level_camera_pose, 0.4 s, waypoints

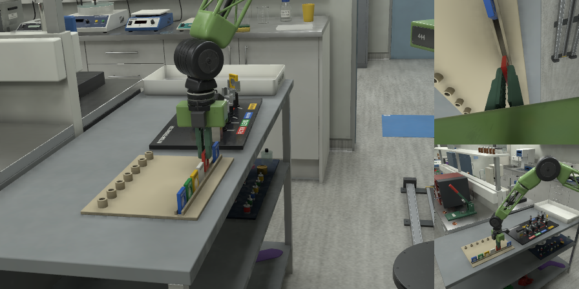R -55 498 1377, 0 100 0, 98 0 -22, 7. Base. Camera 546, -2 32 95, 100 6 0
R486624594500600500598500478007 B500500500

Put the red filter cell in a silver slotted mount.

R487607601500600500600500509000
